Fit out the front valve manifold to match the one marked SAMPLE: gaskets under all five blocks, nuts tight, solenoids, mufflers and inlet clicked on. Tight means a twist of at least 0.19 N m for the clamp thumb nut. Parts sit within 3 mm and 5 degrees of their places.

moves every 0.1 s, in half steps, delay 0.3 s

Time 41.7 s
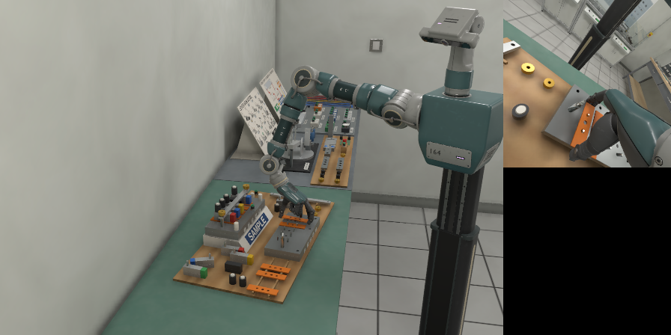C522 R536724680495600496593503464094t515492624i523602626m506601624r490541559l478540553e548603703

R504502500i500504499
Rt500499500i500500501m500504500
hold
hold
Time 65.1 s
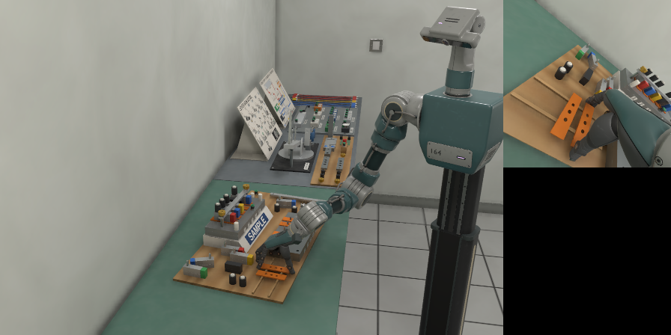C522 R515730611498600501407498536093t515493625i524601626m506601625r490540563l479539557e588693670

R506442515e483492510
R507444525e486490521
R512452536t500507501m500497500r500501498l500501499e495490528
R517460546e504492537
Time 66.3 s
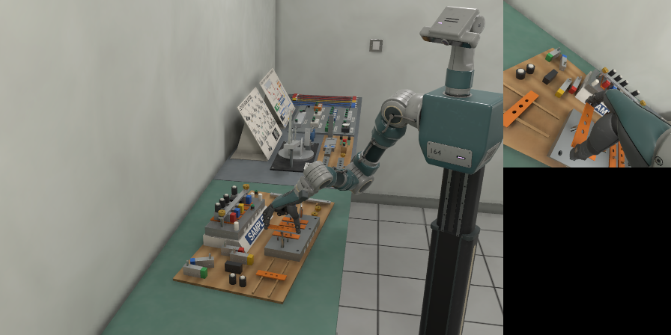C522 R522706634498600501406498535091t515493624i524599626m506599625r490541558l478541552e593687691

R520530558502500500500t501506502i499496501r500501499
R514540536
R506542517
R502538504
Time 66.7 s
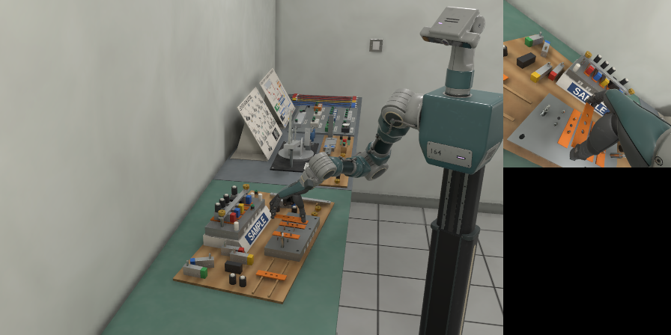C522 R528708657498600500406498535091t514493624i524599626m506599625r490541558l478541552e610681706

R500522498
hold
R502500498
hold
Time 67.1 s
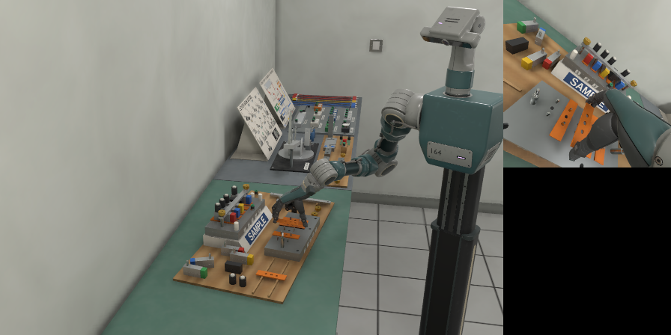C522 R530716662498600500406498535092t515493624i523599626m506599625r490542557l478541552e617680708

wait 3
R500500496
hold
Rt499506501i501496501
hold
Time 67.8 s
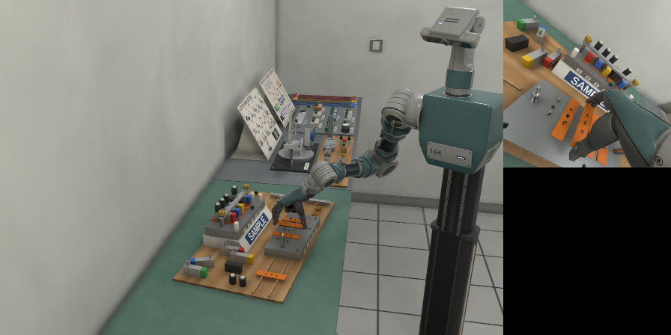C522 R530718662498600500406498535092t515493625i523599626m506599625r490542557l478541552e617680708

hold
hold
R502500498
hold
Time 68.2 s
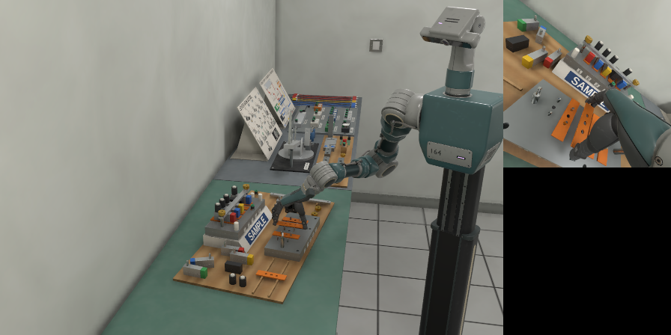C522 R530718662498600500406498535092t515493624i524599626m506599625r490542557l478541552e617680708

hold
R498504504504504496500
R495508506507508493500
R496508504507506495500t501506502i499496501
R500510500e492498501
R502510498
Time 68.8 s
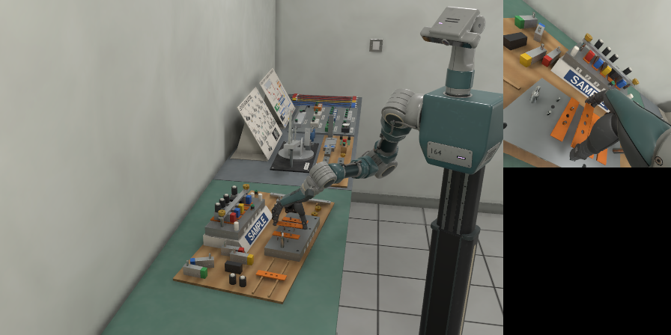C522 R530719662499600502407499537092t514493624i524599626m506599625r490542557l478541552e616680707

R502510498
R502510500498500498500
R502510498498500496500
R502512498498500496500
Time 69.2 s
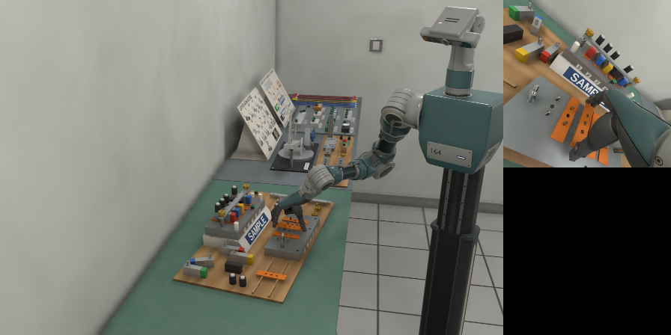C522 R529721663501600504408499539092t515492624i524599626m506599625r490542557l478541552e614681706

R500510498498500496500
hold
hold
R502500498
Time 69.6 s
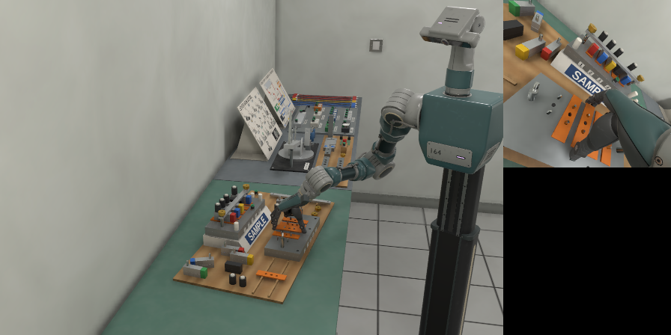C522 R529723663503600503408502539092t515493624i524599626m506600625r490542557l478541552e614681706

hold
Rt501504501i500497500m499498500
Rt500501500i500499500m500499500
Rt500499500i500501500m500501500
Rt500499500i500501500
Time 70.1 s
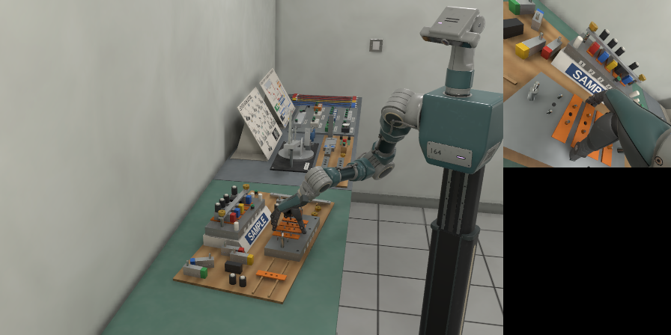C522 R529724663505600503408503539092t514493624i524599626m506600625r490542557l478541552e614681706

Rt500498500i500501500m500502500
hold
hold
hold
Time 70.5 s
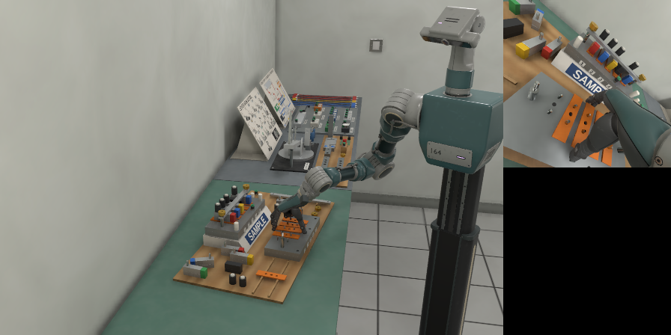C522 R529724663505600503408503539095t514491624i524601626m506601625r490542557l478541552e614681706

R502496498t500499500m500501500
R502476498i500501500m500502500
R500456498
R497446494t501499500i500502499m500504500r500500502l500500502
R496446485i500503499m500503500r500499504l501498503e470496501
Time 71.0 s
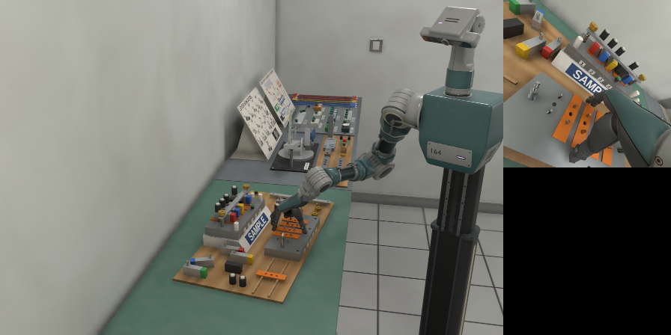C522 R529723663505600503408503539096t514490624i524602626m506602625r490542557l478541552e614681706

R493454473t501499500i500504499r500499503l501497503e462502494
R488466460500500502500t500499500r500497504l501498503e458508483
R486482444i500503499r500498503l500500502
R483494432500498502500r500499503l500500502
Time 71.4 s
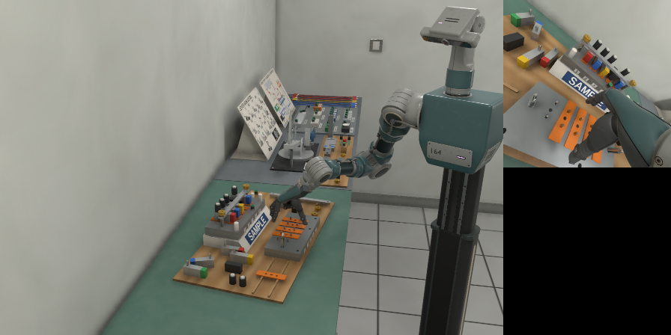C522 R529715662505600503408503539096t515489623i524601626m506605625r490542558l478541553e610681706

R481506417r500500502
R478516409500498502500l500500502
R474522403498498504500r500501501e451522432
R477524401498498504500r500501501e455518431
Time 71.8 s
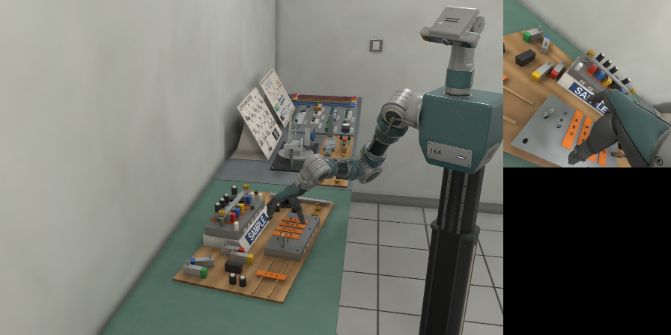C522 R525709650503600502408502538096t515488623i524606624m506606625r490539563l479539557e600684700

R477522401498498504500r500501501
R477522401
R476522405500496504500
R479522411
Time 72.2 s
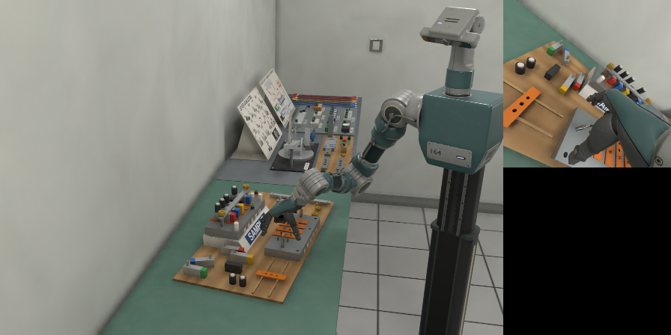C522 R520712633502600502407501537096t515488623i524606624m506606625r490540565l478538559e589689685

R484522426498498504500
R488524442
R494528467
R500526486
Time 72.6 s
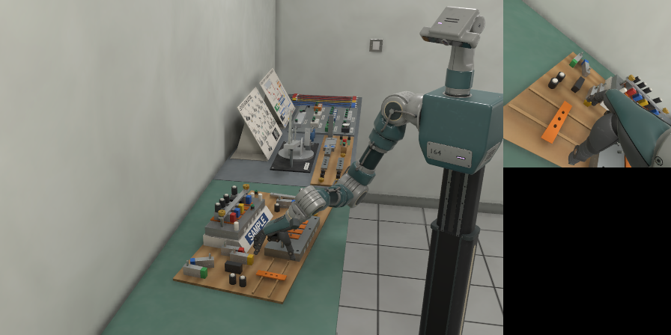C522 R514718609500600502407499536096t515488623i524606624m506606625r490540566l478539559e583691667

R502516498
hold
hold
hold
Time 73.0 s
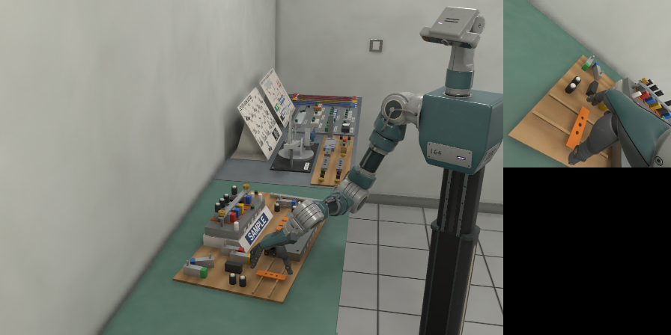C522 R512724601499600501406499535096t515488623i524606624m506606625r490540566l478539559e582692660

hold
hold
Re493496507
R504498502
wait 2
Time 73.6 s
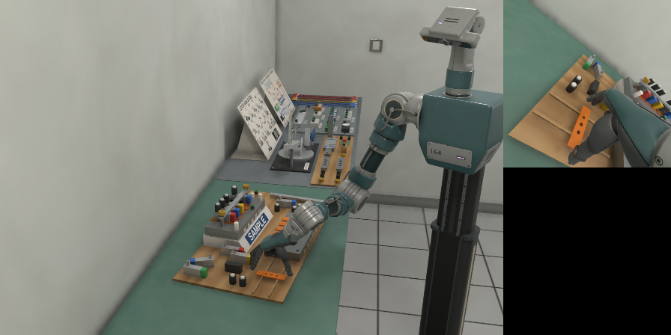C522 R512725601499600501406499535096t515488623i524606624m506606625r490540566l478539559e583692660

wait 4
R504510500
R504520502
R504524502
R502518500
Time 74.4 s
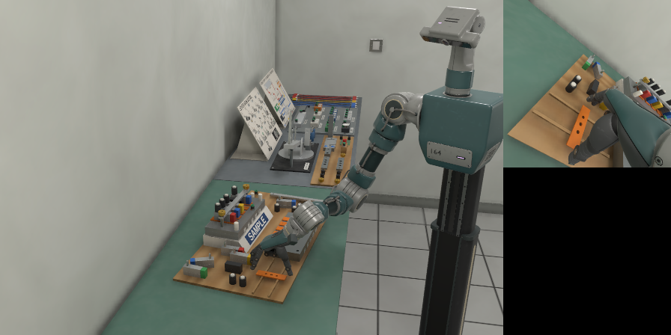C522 R512725601499600501406499535096t515488623i524606624m506606625r490540566l478539559e582692661

R502510500
hold
hold
Rt500506501i500497501m500497500
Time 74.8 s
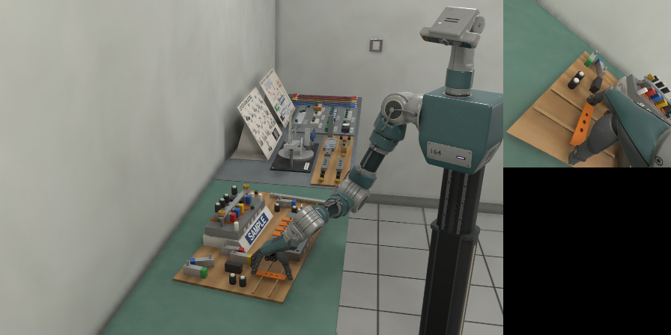C522 R512730601499600501406499535096t515488623i524606624m506606625r490540566l478539559e583692661

Ri500495501m500495500
Rt500505501m500495500
Rt500503500i500499500m500499500
Rt500508501i500497501m500498500r500500499l500501499
Rt500509502m500497501r500500497l501501497
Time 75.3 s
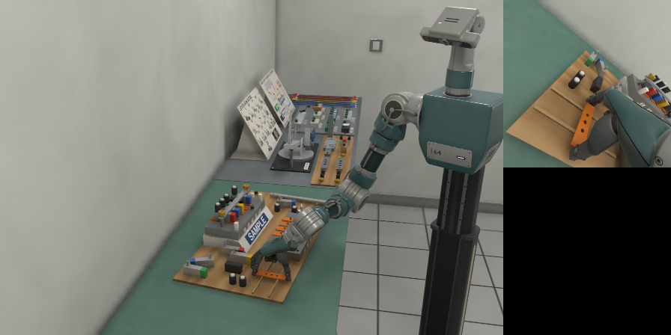C522 R512730602499600501406499535094t515493624i524602625m506603625r490540566l478539559e583692661

R502494500t500508501i500494501m500496500
R502478500t500506501i500496501r500500497l501501497
R502460500t500507501i499495501m500496500r500500497
R504448504i499496501l500500498
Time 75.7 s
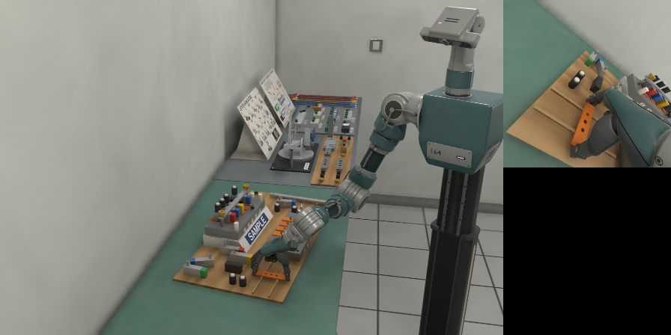C522 R512730602499600501406499535091t515496625i524602625m506602625r490540564l479539557e583692661

R505444511t501506501i500497501m500498501r500501498l500500498
R508444523t501505501l500500499
R512446538r499501500
R516454554t500506501i499495501m500497500l500500501
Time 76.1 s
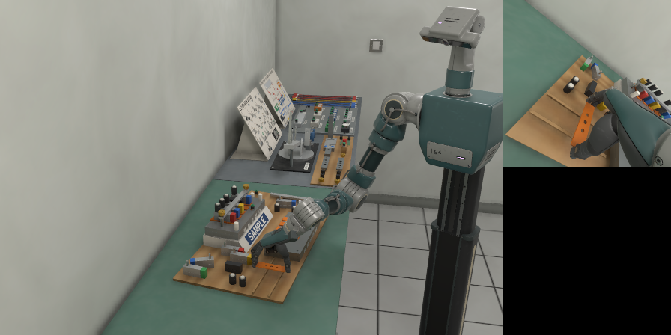C522 R512721602499600501406498535091t515495624i523601625m506601625r491540560l479540555e582692661

R519460566t500508501m500496500r500501500e505492561
R521464581t500509501r500501499l500501499
R525468589i500496501m500497500r500501498
R527474589t500507501m500498500
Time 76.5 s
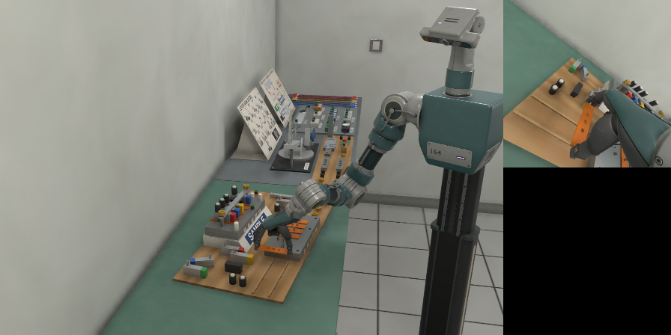C522 R514711611499600500406499535091t515495624i524601625m506601626r490541560l479540554e582691667

R523478583t500505501i500497501
R520490573t499504501i500497501m500499500r500499501l501499501
R518502560t499503501i500498501r500499502l501499502
R515516548t500505501i500497501r500499503
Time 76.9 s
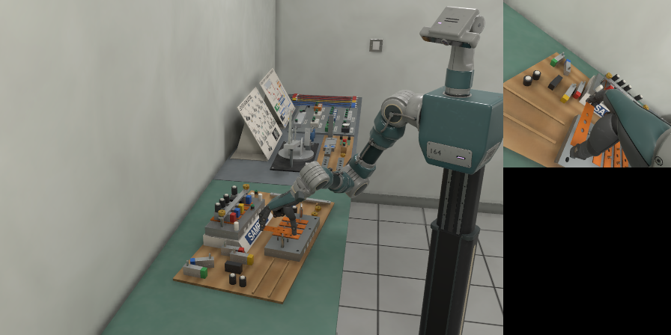C522 R519704630498600500406498535091t515496624i524601625m506601625r490542558l478541553e587688683

R512528536t501508501i500495501m500497500r500500501l500500501e534490536
R510542521t501509501m500496500r500500499l500500499
R505550511r500501498l500501498
R504548502t500508501r500501498
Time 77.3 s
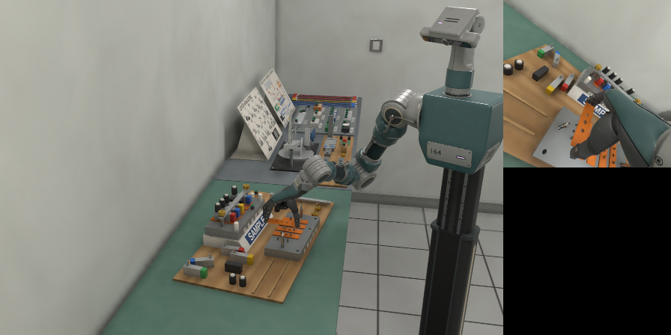C522 R522706643498600501406498535091t515495624i524601626m506601625r490541561l479540555e595686694

R502536500t500506501i500496501m500498501
R502520498t500505501i500497501
Rt500504500i500498500m500499500r500499501l500499501
Rt500505501i499496501m500498500r500499502l500499502
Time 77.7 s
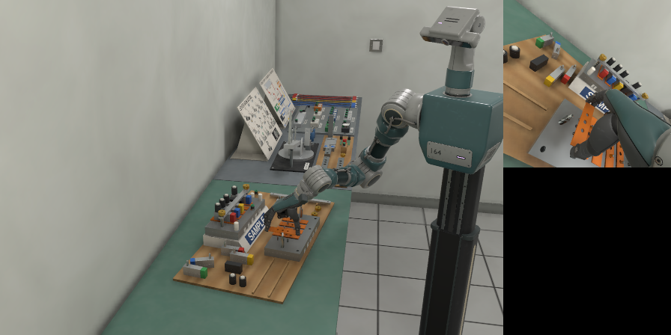C522 R523716645499600501406498535091t515496624i524601626m506601625r490542559l478541553e601686697

Rt500508501i499495501m500497500r500500501l500500501
R502498500500498500500t500506501i500497501m500498500
Rt500505501
Rt500503501i500498501m500499500r500500501l501499501
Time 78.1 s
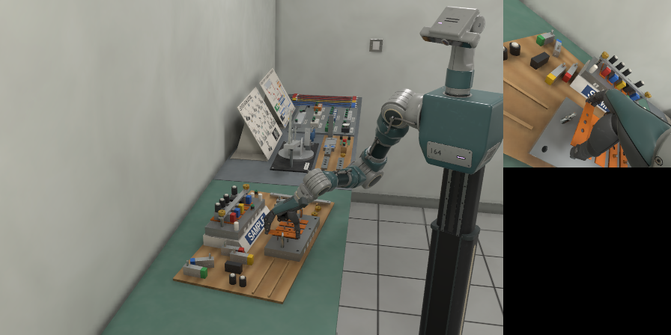C522 R523718645498600501406498535091t515495624i524601625m506601625r490541560l478540554e602686697

R502500498i500498500r500499502
Rt501504501i499497501l501499502
Rt501508501i499495501m500497500l500500501
Rt501509501m500496500r499501498l500501499
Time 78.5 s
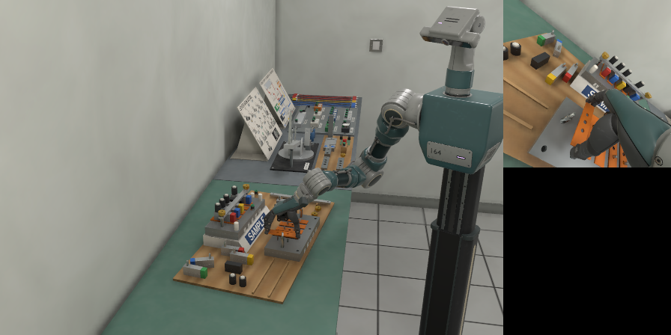C522 R523717645499600501406498534092t515495624i524602626m506601625r490542561l479540555e602686697

R502500500498502500500r500500497l500501498
R504502502492504503500t500508501r500500497l500501498
R506506503485504504500t500506501i500497500m500498500r500501498l500501498
R506510503490504503500t500505501r500501500
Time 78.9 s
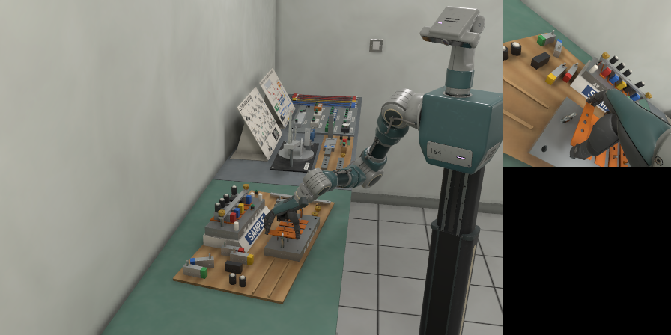C522 R523718645499600501406498534091t515495624i523601626m506601625r490541561l479540556e602686697

R504514500496502502500t499504501i500498501m500499501r500500501l501499501
R502514498t499504501i500498501r500499502l501499502
R502510498t500503500m500499500r500499503l500499503
R502510500t500507501i500495501m500497500r500500502
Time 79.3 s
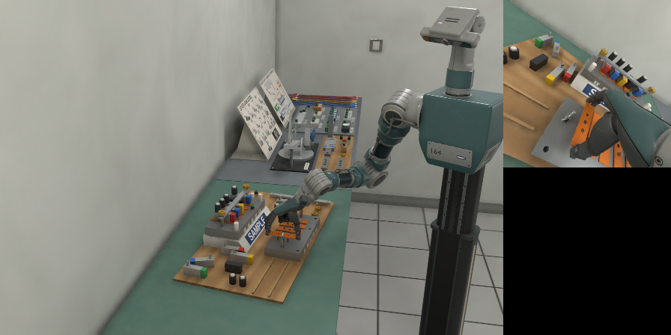C522 R523719645497600494407499537091t515495624i523601625m506601625r490542559l478541553e606686698

R502512500498500498500t501508501m500496500r500500499l500500499
R502512498498500496500
R500508498t501505501i500496501m500497500r500501498
R502506498t501504501i500497501m500498500
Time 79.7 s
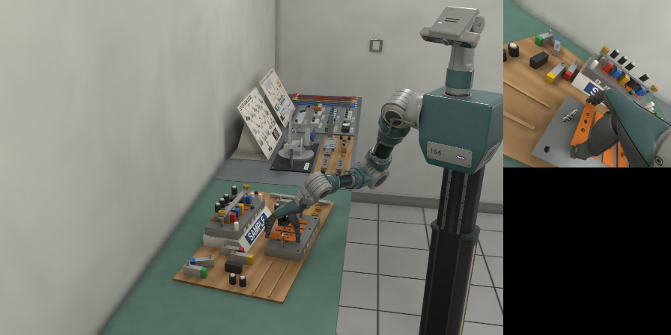C522 R523722645497600493407499537091t515496624i524601625m506602625r490541562l478540556e607687698

Rt501503501m500499500r500500501l500500501e493496505
hold
R502502498500500500500t501504501i500496501m500498501r500499502
Rt501507501i499495501m500496500r499500500
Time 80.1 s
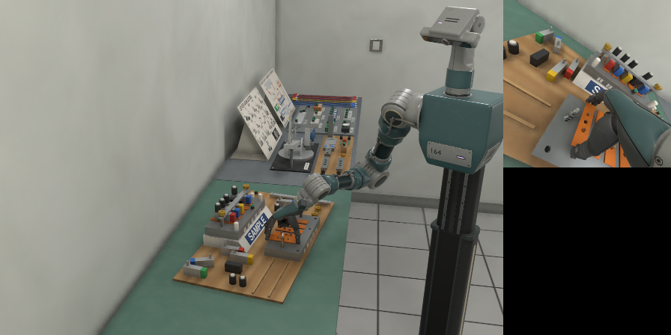C522 R523723645498600492407501537091t514496624i524602625m506601625r490542560l478540554e607687697

Rt501506501i500496501m500497500r500500499l500500499
Rt500502500i500499500m500499500r500500499l500500499
Rt500499500i500501500m500501500l501500500
Rt500498500i500502500m500502500l500500501
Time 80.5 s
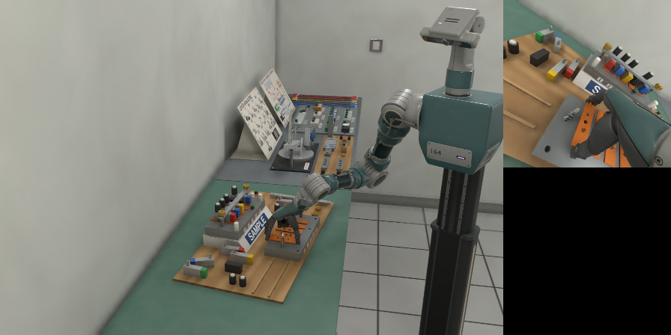C522 R523723645499600492407502537091t514496624i524601625m506601625r490541561l478540555e606686698

Rt500498500i500502500m500502500
Rt500497500i500502499m500503500
Ri500501500
Ri500499500m500501500
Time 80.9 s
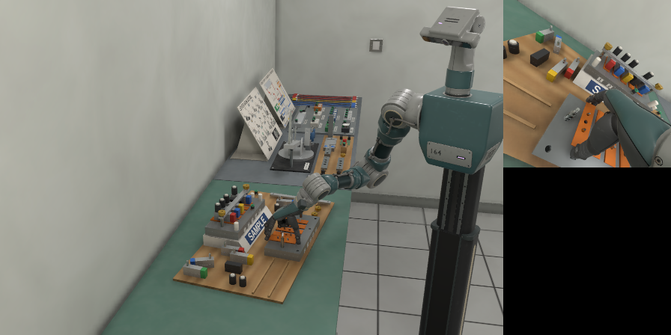C522 R523724645499600492407502537094t514494624i524603625m506603625r490541560l478540555e606686698

R502496500t501502500i500494501m500497500r500499506l501499504
R502476500t501505500i500493501m500495500
R500452498i500499500m500495500
R498438496t500503500m500495500
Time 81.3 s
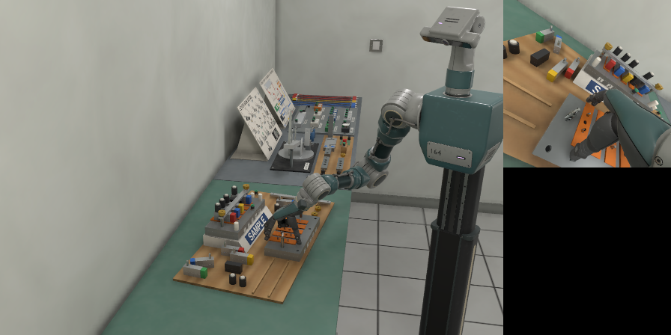C522 R523724645499600492407502537096t514492624i524603625m506605625r490541560l478540556e607686698

R494436495500498500500t500502501i500497501m500499501
R485442492502496500500t500507501i500493501m500497500r500500497l500501498
R473452489502494500500l501500497
R462464484502492500500t500499499i500498499m500496499r500500501l500500501e446488494
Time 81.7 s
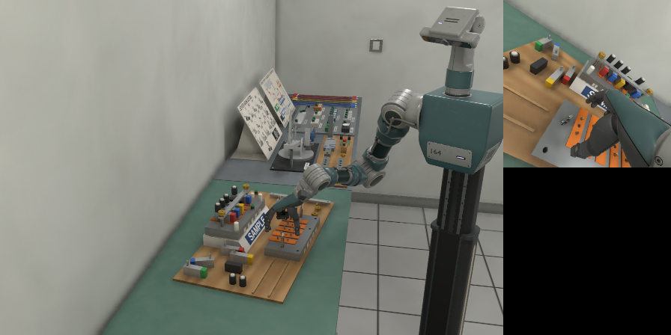C522 R523715645498600492407501537088t515497624i524601625m506600625r490540566l479539559e604686698

R452474481502490500500t500499500i500501500m500499500r500500502l500500502e443486492
R442486476502486500500t500496499m500499500l500500502e441488486
R433498471502484500500e442488482
R421508465502482502500e438486475
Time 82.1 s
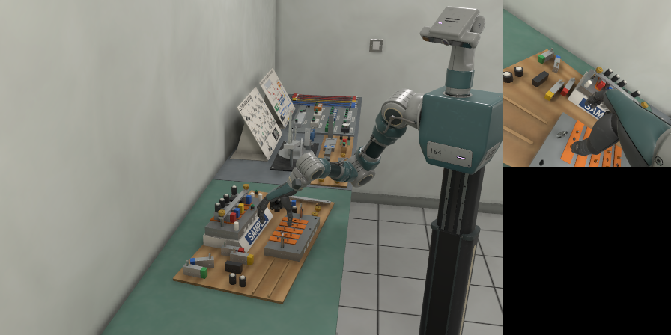C522 R516704642499600494405501532079t515501625i524595626m506596625r490540565l479539558e594684697

R412516462502480502500t500499500i500499499e437484469
R408518460502480502500e435482465
R406520460504480502500
R404520459504478502500
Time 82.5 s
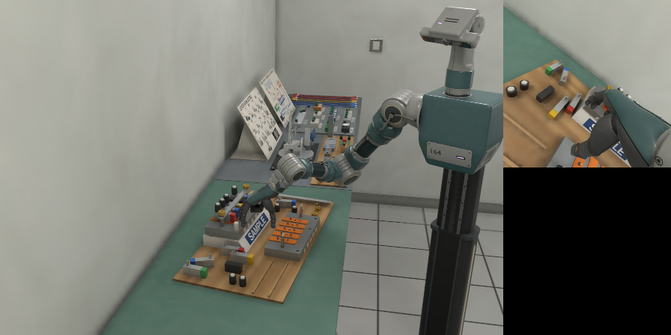C522 R500705636500600495402501520082t515499624i524596626m506596625r490540566l479539559e581682692

R406520460502478502500
R408518462502478502500
R412518462502480502500
R425520468502484502500
